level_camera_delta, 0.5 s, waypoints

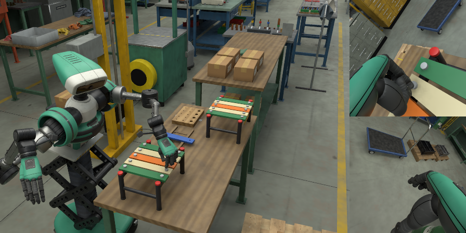R -535 874 1017, 1 100 1, 36 0 -93, 96, tips 15 -12 123, 21 106 124, 4 106 125, -13 107 122, -28 104 102. L -56 994 1318, 0 100 -1, -57 1 82, 0, tips 21 -44 80, 17 -48 124, 6 -43 75, -10 -40 66, -22 -39 60. Base. Camera 1179, -1 48 88, 100 2 0

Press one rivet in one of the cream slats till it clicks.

R501500500 L533491575501494501500t501500500i499499500m500500501r500500500l500500500 B500500500
